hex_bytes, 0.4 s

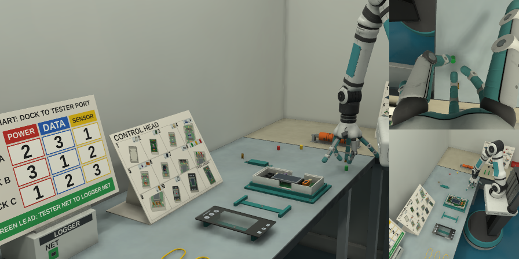R 582 565 1682, 0 100 -1, -19 1 98, 30, tips 0 -23 146, 111 -36 131, 13 18 146, -14 18 146, -112 -36 130. Base. Camera 616, -1 25 97, 100 3 0

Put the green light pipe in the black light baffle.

7828158447E680F858CFF800800800800800800800800800800800800800800800800800800
